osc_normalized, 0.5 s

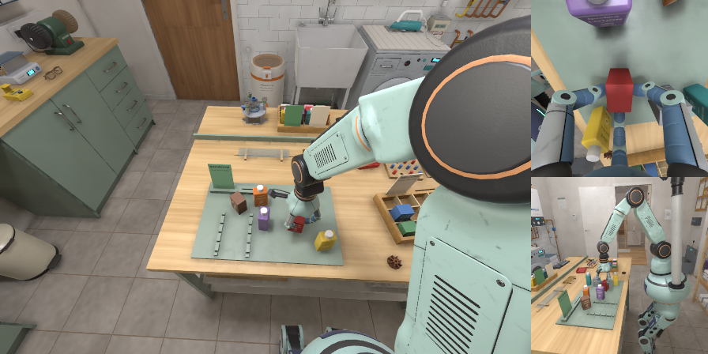R 363 124 74, 1 0 -100, 76 -65 1, 38, tips 0 -27 146, 24 14 146, -23 13 146. Base. Camera 47 214 683, 62 3 -78, 5 -100 0

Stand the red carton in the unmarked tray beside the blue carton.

[0.043, -0.269, 0.288, 0.000, -0.002, 0.051, 0.68, 0.000, 0.000, 0.000, 0.000, 0.000, 0.000, 0.000, 0.000, 0.000, 0.000, 0.000, 0.000]
